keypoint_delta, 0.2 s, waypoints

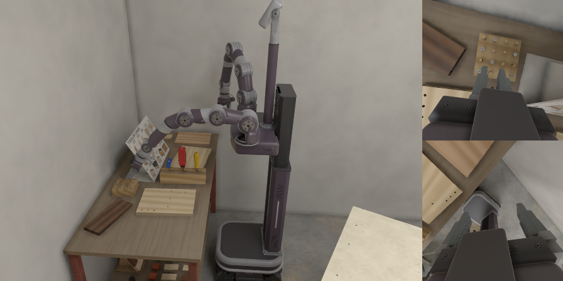R 91 901 2201, 0 100 0, 65 0 76, 94. L -456 1030 1594, -50 86 3, 6 0 100, 22. Base. Camera 1908, 0 45 89, 100 0 0

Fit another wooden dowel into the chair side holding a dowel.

R500500500 L500501501499501499499501499 B500500500
